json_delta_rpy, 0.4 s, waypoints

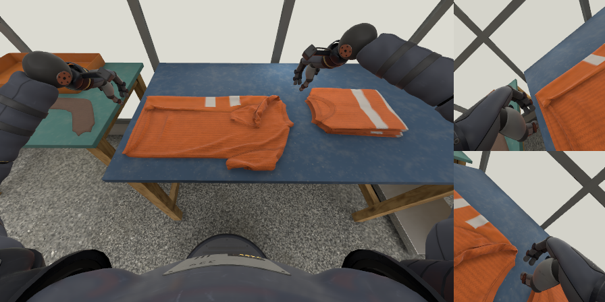R 673 -276 963, 9 2 -100, 98 17 9, 20, tips 15 29 124, 24 64 125, 6 64 125, -10 40 66, -21 39 59. L 606 374 954, 18 0 -98, -98 0 -18, 20, tips 15 -29 124, 24 -65 126, 7 -64 125, -10 -41 66, -21 -39 59. Base. Head 0 55. Camera 122 0 1314, 57 0 -82, 0 -100 0

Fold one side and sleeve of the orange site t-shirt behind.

{"right": {"position": {"x": 42.6, "y": 52.8, "z": -46.5}, "rotation": {"roll": -0.9, "pitch": 3.2, "yaw": 25.1}, "grip": 0.45, "thumb": {"thumb_x": 0.0, "thumb_y": -12.0, "thumb_z": 0.0}, "index": {"index_x": 0.0, "index_y": 12.0, "index_z": 0.0}, "middle": {"middle_x": 0.0, "middle_y": 12.0, "middle_z": 0.0}, "ring": {"ring_x": 0.0, "ring_y": 0.0, "ring_z": 0.2}, "little": {"little_x": 0.5, "little_y": 0.0, "little_z": -0.2}}, "left": {"position": {"x": 0.1, "y": 0.0, "z": -0.2}, "index": {"index_x": 0.1, "index_y": -0.5, "index_z": 0.0}, "ring": {"ring_x": 0.0, "ring_y": 0.0, "ring_z": -0.2}, "little": {"little_x": -0.6, "little_y": 0.0, "little_z": 0.3}}, "base": {"forward": -0.2, "left": 0.0, "turn_left": 0.0}}
